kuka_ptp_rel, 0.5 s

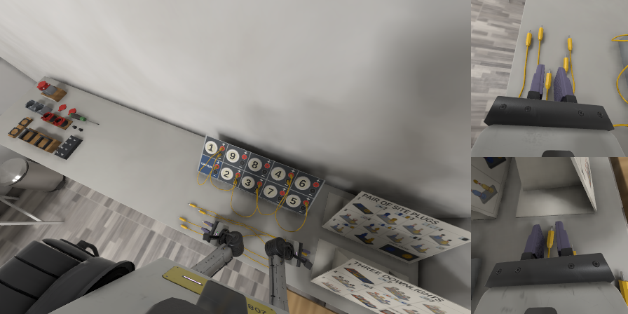R joints -27 1 -10 91 -66 -84 -64, 180 -333 50, 7 -88 -47, -100 -8 0, 23. L joints -26 -8 -32 84 -72 -102 -52, 137 139 62, 7 87 -49, 100 -7 1, 20. Torso joints 590. Base. Head 20 69. Camera 213 19 913, 34 12 -93, 34 -94 0

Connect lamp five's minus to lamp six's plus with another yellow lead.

R: PTP_REL {A1 0.27, A2 0.01, A3 -0.01, A4 -0.41, A5 0.05, A6 0.07, A7 0.15}
L: PTP_REL {A1 1.27, A2 -0.31, A3 0.72, A4 -3.50, A5 -0.02, A6 -0.04, A7 1.75}
